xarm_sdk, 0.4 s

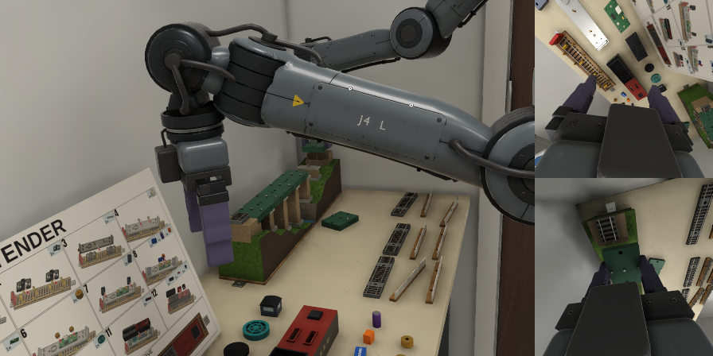R 528 -527 165, -1 0 -100, -99 14 1, 53. L 490 261 265, 0 0 -100, 57 -82 0, 94. Base. Camera 237 781 516, 30 -90 -31, -95 -29 -9
right.set_servo_cartesian([528.5, -527.4, 165.0, 179.6, -0.2, -98.3])
right.set_gripper_position(477)
left.set_servo_cartesian([489.6, 261.4, 264.9, -180.0, -0.2, 34.9])
left.set_gripper_position(850)
base.move(0.0, 0.0, 0.0)

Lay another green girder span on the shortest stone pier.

right.set_servo_cartesian([542.7, -529.4, 155.2, 180.1, -0.1, -97.5])
right.set_gripper_position(396)
left.set_servo_cartesian([488.8, 261.4, 264.6, -179.9, -0.2, 34.9])
